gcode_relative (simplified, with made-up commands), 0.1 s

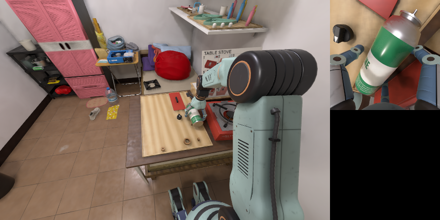R 485 -105 34, 0 1 -100, -4 -100 -1, 105, tips 0 -61 147, 52 30 147, -53 31 147. Base. Camera 58 193 610, 65 -14 -74, -21 -98 0

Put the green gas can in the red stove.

G91 G1 X0.0 Y0.0 Z0.0 A0.0 B0.0 C0.0 S103.6
M100 (thumb) 0.0 7.1 0.0
